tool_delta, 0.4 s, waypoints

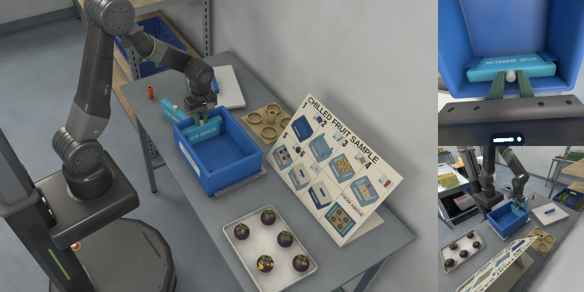R -64 1018 1043, -1 100 0, -87 0 -50, 23. Base. Camera 1130, 0 74 67, 100 0 0

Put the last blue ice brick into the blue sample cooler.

R495501464500500496519 B500500500
